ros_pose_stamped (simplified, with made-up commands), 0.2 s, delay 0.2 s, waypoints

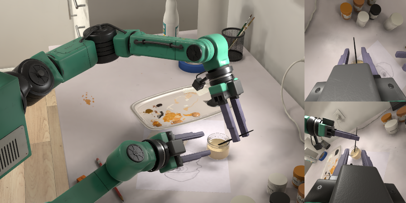R 451 351 105, 30 91 -30, 61 -42 -67, 34. L 502 466 80, 51 -25 -82, -16 -97 19, 34. Camera 827 -479 791, -44 72 -53, 86 52 -1
right_pose: {position: {x: 0.4511, y: 0.3510, z: 0.1049}, orientation: {x: -0.783, y: -0.188, z: -0.314, w: 0.503}}
right_gripper: {position: 0.0343}
left_pose: {position: {x: 0.5023, y: 0.4661, z: 0.0796}, orientation: {x: 0.954, y: -0.053, z: 0.273, w: 0.114}}
left_gripper: {position: 0.0336}

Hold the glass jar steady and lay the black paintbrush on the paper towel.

right_pose: {position: {x: 0.4513, y: 0.3508, z: 0.1036}, orientation: {x: -0.784, y: -0.188, z: -0.314, w: 0.503}}
left_pose: {position: {x: 0.5027, y: 0.4666, z: 0.0795}, orientation: {x: 0.955, y: -0.053, z: 0.269, w: 0.114}}
left_gripper: {position: 0.0000}
